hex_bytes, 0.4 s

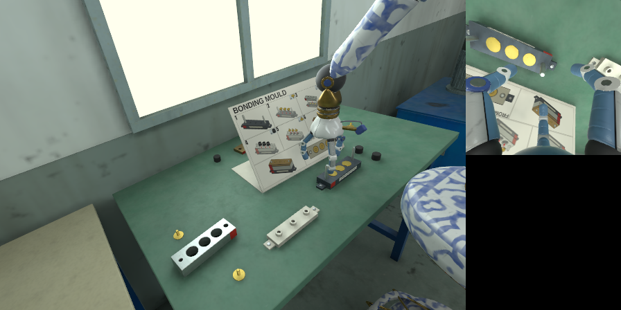R 233 455 664, 0 100 1, -87 1 -50, 97, tips 0 -55 147, 50 29 147, -49 29 147. Base. Camera 1375, -6 52 85, 99 12 0

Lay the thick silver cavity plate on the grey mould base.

8038517E68017F679A2A78007B28068218178007E280D7FB800800800
